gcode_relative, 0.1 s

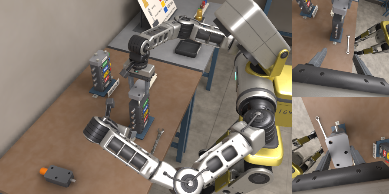R 475 27 1085, 0 1 -100, 98 -22 0, 56. L 489 244 1080, -14 -65 -75, -98 22 0, 79. Base. Camera 289 853 1856, 14 -71 -69, -98 -19 0

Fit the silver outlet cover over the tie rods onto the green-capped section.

T1 G91 G1 X-0.2 Y0.2 Z-1.1 A-0.3 B0.2 C0.3 S41.9
